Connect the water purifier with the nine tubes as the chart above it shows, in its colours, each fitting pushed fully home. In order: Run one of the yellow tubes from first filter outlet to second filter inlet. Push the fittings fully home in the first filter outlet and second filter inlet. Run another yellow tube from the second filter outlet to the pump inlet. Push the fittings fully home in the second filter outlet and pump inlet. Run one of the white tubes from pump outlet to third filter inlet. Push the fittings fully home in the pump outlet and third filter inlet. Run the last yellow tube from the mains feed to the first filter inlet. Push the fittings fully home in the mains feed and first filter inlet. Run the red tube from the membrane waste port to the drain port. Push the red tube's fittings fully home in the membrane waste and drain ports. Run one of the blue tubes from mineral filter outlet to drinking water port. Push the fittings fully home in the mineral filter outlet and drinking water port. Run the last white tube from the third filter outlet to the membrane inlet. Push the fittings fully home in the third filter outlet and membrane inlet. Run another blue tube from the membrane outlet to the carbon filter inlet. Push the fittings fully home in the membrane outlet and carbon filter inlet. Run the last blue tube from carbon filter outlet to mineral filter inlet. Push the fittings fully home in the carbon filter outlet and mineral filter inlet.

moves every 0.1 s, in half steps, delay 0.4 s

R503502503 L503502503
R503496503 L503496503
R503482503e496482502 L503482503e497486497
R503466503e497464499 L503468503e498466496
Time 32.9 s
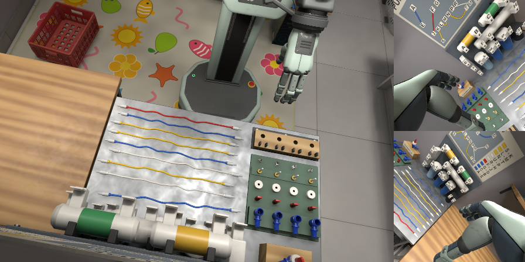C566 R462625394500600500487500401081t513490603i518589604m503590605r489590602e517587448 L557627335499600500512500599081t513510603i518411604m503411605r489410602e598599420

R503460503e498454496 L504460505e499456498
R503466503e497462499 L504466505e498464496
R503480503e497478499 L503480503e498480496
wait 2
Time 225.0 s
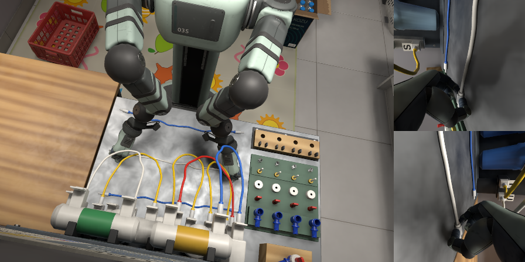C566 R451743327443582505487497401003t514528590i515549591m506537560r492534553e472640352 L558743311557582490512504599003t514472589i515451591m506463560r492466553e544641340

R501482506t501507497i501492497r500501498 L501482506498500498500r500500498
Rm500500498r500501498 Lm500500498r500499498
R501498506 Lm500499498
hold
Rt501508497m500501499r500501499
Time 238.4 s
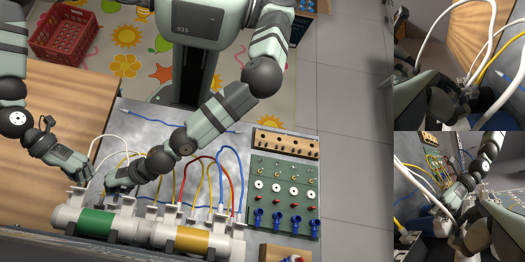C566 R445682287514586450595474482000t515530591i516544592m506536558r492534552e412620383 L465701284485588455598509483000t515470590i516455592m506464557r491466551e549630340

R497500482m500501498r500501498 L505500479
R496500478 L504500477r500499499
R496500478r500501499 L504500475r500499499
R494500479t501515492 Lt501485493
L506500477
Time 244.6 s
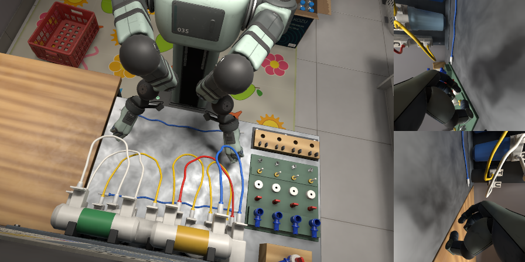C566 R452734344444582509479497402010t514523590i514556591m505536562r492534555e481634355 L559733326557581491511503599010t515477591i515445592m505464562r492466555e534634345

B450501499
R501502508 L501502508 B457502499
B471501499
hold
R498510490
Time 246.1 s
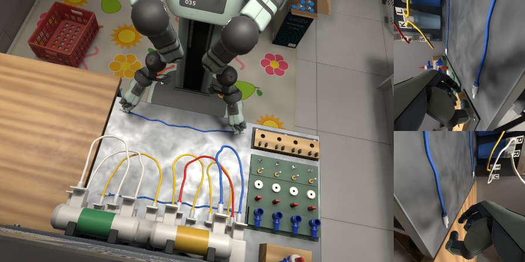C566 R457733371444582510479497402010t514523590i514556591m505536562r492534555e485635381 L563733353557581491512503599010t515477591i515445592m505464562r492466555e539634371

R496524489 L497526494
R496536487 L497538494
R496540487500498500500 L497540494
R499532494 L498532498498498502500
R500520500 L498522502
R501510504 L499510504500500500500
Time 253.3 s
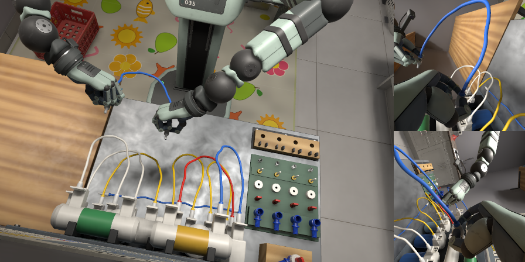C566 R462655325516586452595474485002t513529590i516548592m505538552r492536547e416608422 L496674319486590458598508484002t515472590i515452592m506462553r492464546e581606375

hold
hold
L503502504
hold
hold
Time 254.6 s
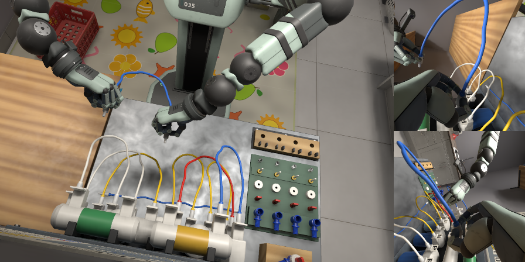C566 R461655322516586452595474484003t515528590i516548592m505538552r492536547e415608419 L496674315486590458598508484003t515472590i515452592m506462553r492464546e581606371

B520499500
hold
hold
R502496512
hold
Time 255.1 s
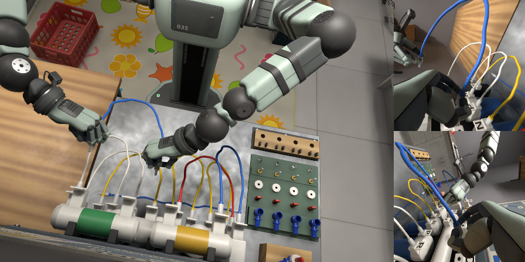C566 R456655302516587453595474484003t515528590i516548592m505538552r492536547e410607401 L491674296486590458598508484003t515472590i515452592m506462553r492464546e577605352

hold
R501504496
hold
hold
hold
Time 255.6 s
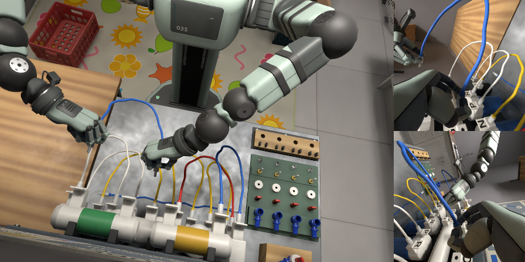C566 R456654301516586452595474484003t515528590i516548592m505538552r492536547e410607399 L491673294486589457598508484003t515472590i515452592m506462553r492464546e577604350

hold
R503502504 L503502504
hold
R502504498 L504506497
R500508490502500500500 L506510489
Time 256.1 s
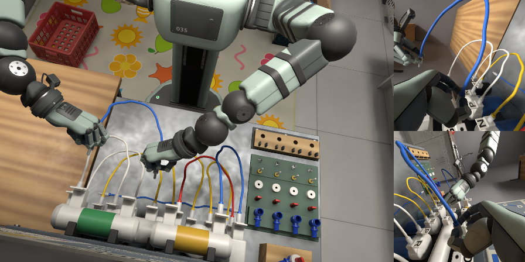C566 R456655300516586452595474484003t515528590i516548592m505538552r492536547e410607399 L491674294486590458598508484003t515472590i515452592m506462553r492464546e577605350

R498516476 L508516476500502500500
R498524464504500499500 L508522464
R497526458504498499500 L507524460502502500500
R498522462 L504522465
R497514472502500500500t501509496i501491495 L503514471500502500500
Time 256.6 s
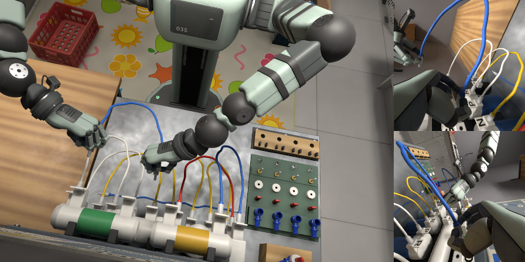C566 R456656299516587453595474484003t515528590i516548592m505538552r492536547e410608397 L491675292486590458598508484003t515472590i515452592m506462553r492464546e577606349

R499506480t501510495 L503506479
R500500488t501507497i501493497 L500500488
R501500492i501493496 L501500494
L502502498
R500500502
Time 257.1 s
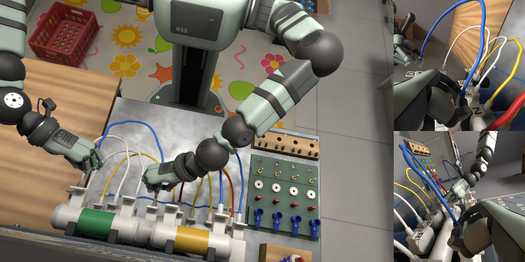C566 R454661288517588456595474484003t515528590i515548592m505538552r492536547e415612386 L492680282485590459598508482003t515472590i515452592m506462553r492464546e573612345

hold
hold
L503498504
R503500504 L500498502
R502500502 L500498502
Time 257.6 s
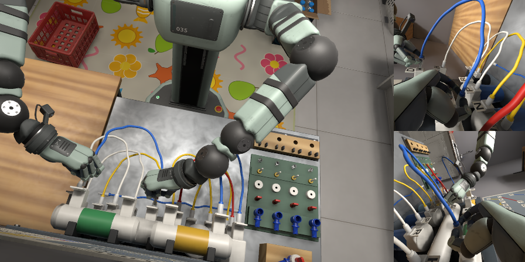C566 R454662285517588456595474484003t514528590i515548592m505538552r492536547e416613383 L492680279485590459598508482003t515472590i515452592m506462553r492464546e571613344

R502500502 L500500502
R502500502 L502500500
R502498500 L502502498
R502498500 L502502498
R502500500 L502502500
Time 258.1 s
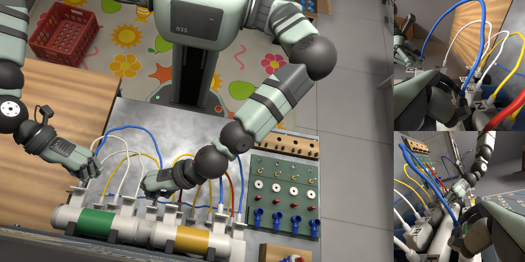C566 R454662284517588456595474484003t514528590i515548592m505538552r492536547e416613383 L491680278485590459598508482003t515472590i515452592m506462553r492464546e571614344

L504500501
hold
hold
L502500502
hold
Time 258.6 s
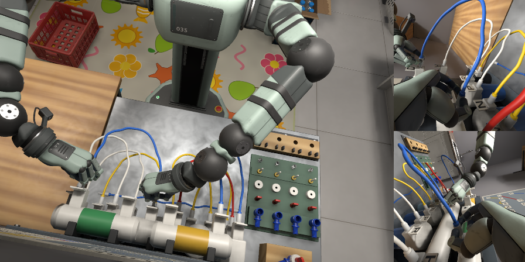C566 R454662283517588456595474484003t515528590i515548592m505538552r492536547e417614382 L491680277485590459598508482003t515472590i515452592m506462553r492464546e570614344

Lt500492497i502508496
Lt500490496i502510494
Lt500488495i502511493
R503500504 Lt500487494i502512493
Lt501485492i502513491
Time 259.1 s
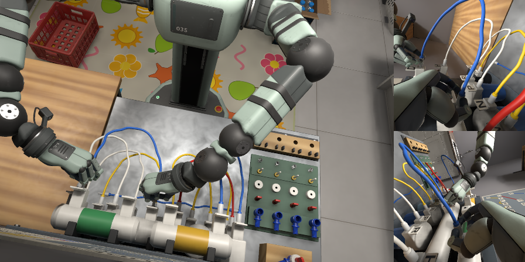C566 R454662283517588456595474484003t515528590i515548592m505538552r492536547e417614382 L491680277485590459598508482003t515472590i515452592m506462553r492464546e570615343

Lt501484491i501514490
hold
hold
R500500502498500500500t501508497 L502502502
R498500500496500501500t500507497 L500502500
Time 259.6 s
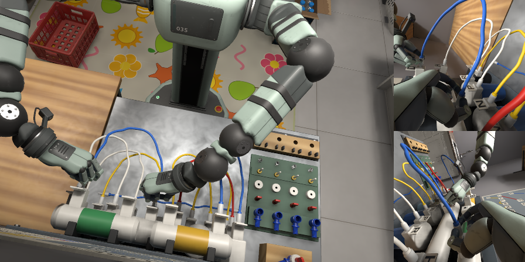C566 R454661283517588456595474484003t515528590i515548591m505538552r492536547e417614381 L491680277485590459598508482002t514472590i516452591m506462553r492464546e570615343

R495500497t500508496 L501502496
R495500493t501510496i502491495 L503502491
R494502491t501511495i502489494 L502502489
R494502491t501512494i503488493 L502502488
Rt501514493i502486492 L503504491
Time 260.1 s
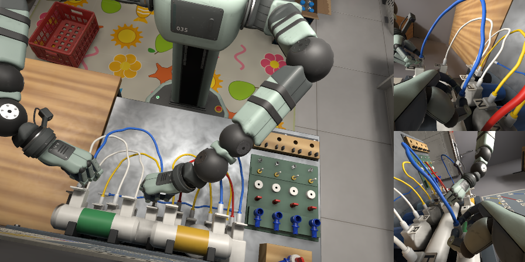C566 R454661283517587454595474485003t515528590i515548591m505538552r492536547e417614381 L491680277485590459598508482002t515472590i517453591m506462553r492464546e570615343

R498502498t501515492i503485490 L504502497
R499502504 L502500502
R501502506 L501500506
hold
R501500506
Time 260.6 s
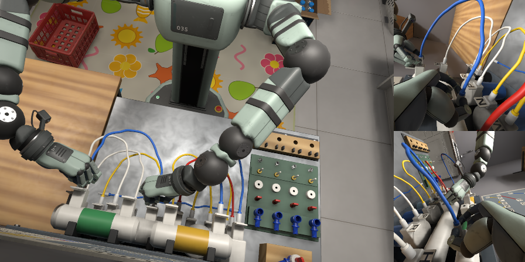C566 R453661281517587454595474485002t515529590i515549592m505538552r492536547e418616380 L491680275485590459598508482002t515472590i517452591m506462553r492464546e569616343

R501498506
hold
Rt501511495i502488493 Lt501488494i501511493
Rt500504498i501496498 Lt500496498i500504498
Rt500499500i499500500 Lt500501500i501500500
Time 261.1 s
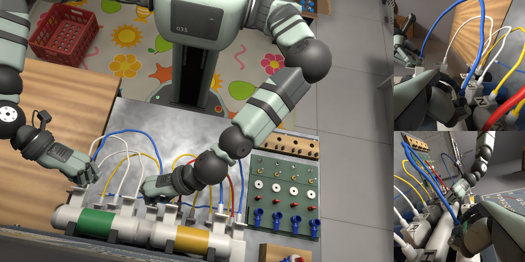C566 R453662281517587454595474485002t515529590i515549592m505538552r492536547e417615380 L491680275485590459598508482002t515472590i517453591m506462553r492464546e569615343

Ri498501500 L503502504i500499500
Rt500499500i499501500 Lt500501500i500499500
Ri500501500 Li500499500
Rt500497500i500503500 Lt500503500i500497500
Rt500496499i500504499 Lt499504500i500496499
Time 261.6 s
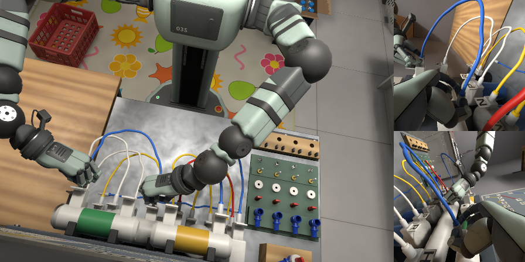C566 R453661282517587454595474485004t515527590i516549592m505538552r492536547e417615381 L491680276485590459598508482004t515473590i517452592m506462553r492464546e569615343

Li500497500
R503500508t500499500m500499504r500499504 Lt500501500i499497500m500501504r500502504
Rt500501501m500498506 L503500508t500498500m500502506r500501504
R505500515498502500500m500499507r500500505 L504500513498498502500i498499500m500501507r500501504
R508502521494504501500m500500505r500499505 L508502521494498503500m500500505r500501505
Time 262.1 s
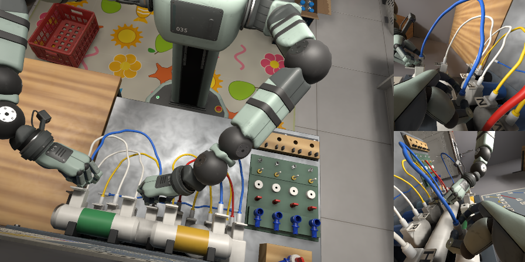C566 R453661281517587454595474485009t515524590i515553591m505538552r492536547e417615381 L491680275485590459598508482010t514477590i517448591m506462553r492464546e569615343

R508500525494506503500m500500504 L509502527494498501500m500499504
R508500525494506503500r500499503 L507502527494496501500r500501504
R505500517m500500502 L505502517
R504502510
hold
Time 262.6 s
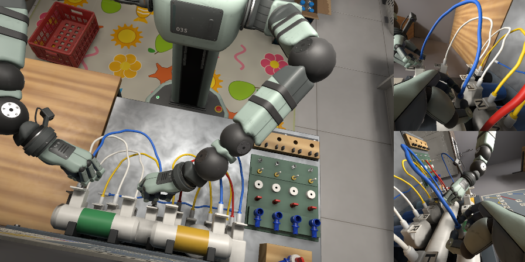C566 R454662283516586452595474484009t515524590i515554591m505537560r492534553e416614383 L491680278485589457598508483009t514476590i515446591m506464560r492466553e571614344

L503502504
hold
hold
R501498508
R501498508 L503498506
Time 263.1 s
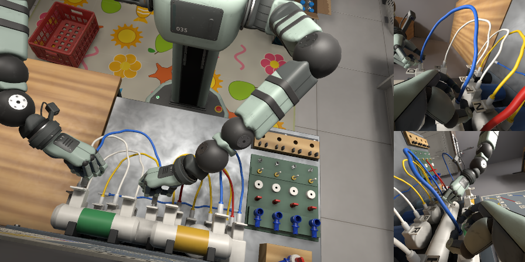C566 R454662286514586450595474482009t515525590i515555591m505536562r492534555e415612386 L492680280485588455598508484009t514475590i515446591m506463562r492466555e573612345

hold
L503500506
hold
hold
Rt500502500i500498500 Lt500498500i500502500
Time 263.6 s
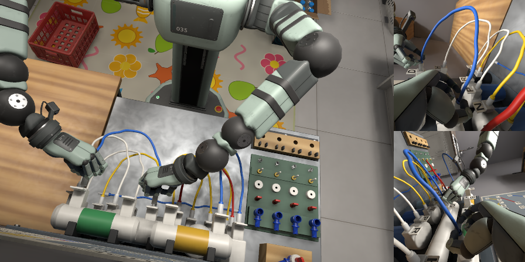C566 R454662286514586450595474482009t515525590i515555591m505536562r492534555e415612386 L492680280485588455598508484009t514475590i515446591m506463562r492466555e573612345

R501498506498500498500t500504500i500496500 L503500504498500500500t500496500i500505500
Rt500504500
Ri500496500 Li500505500
R503500506t500502500i500496501 Lt500498500i500505500
Ri501496501 Li500505500
Rt500503500i501495500 Lt500498500i501505500
Rt500504499i501494499 L503500504t500497500i501505499
R502500500i500495499 L502500498t500496500i501505499
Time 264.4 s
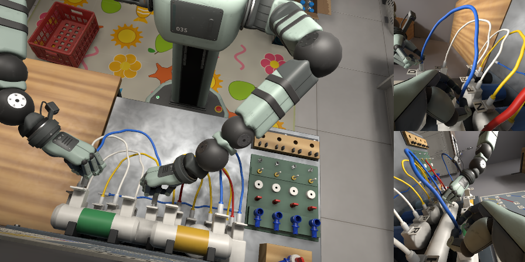C566 R454661286515585450595473483003t515528591i515551591m505536562r492534555e414612387 L492680280485588454598508484003t514472590i515450592m506463562r492466555e573612345

R501500494t499505500i500495499 L503502491t500495500i501505499
R499500494t500501499i500498499 Lt500497498i500504497
Rt500506496i501494496m500500499r500500499 L503502493t501491495i502509494m500500498r500500498
Rt501512493i503489492m500500497r500500497 Lt502486492i503514490m500500497
Rt501515492i503486491 L503502495500500502500t502485492i503514490r500500497
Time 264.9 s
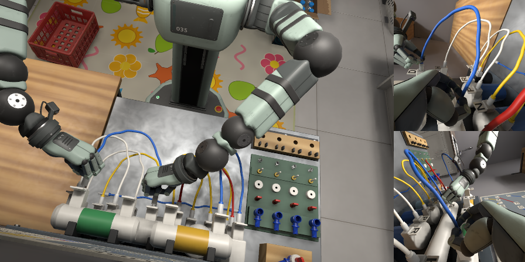C566 R454661286515585449595473483000t515530591i516546592m505536562r492534555e414612386 L492680280485588454598508484000t515471591i516455592m506463562r492466555e573612345

Rm500500497 Lm500500497
Rm500500497r500500498 Lr500500498
Rr500500498 Li503514491m500500497r500500498
Rm500500497r500500498 Lr500500498
R501500496r500500498 L501502494m500500497r500500498
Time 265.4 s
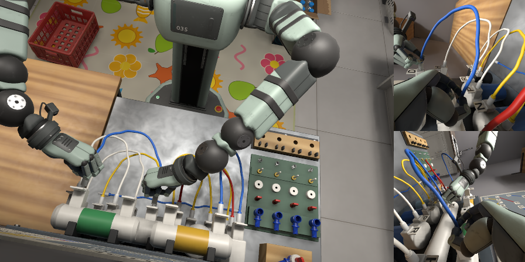C566 R454661285515585450595473483000t515530590i516545592m505536560r492534553e415613385 L492680280485588455598509483000t515470590i516456592m506463560r492466553e572613344

R501502494m500500497r500500498 L501502492r500500498
R500502490r500500498 L500500488m500500498r500499498
R498500486r500501498 L501500484m500499498r500499498
R497500482m500501499 L501502480
R497502480m500501499 L502502477r500499499
R494502479r500501499 L502502475
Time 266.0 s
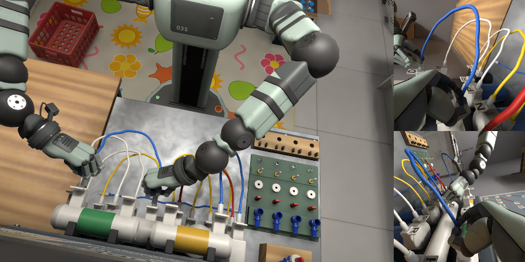C566 R454661285515585450595473483000t515530590i516545592m505537555r492534549e415613385 L491680279484588455598509483000t515470590i516456592m506463555r492466550e572613344

L502502475r500499499
R495504481
hold
hold
hold
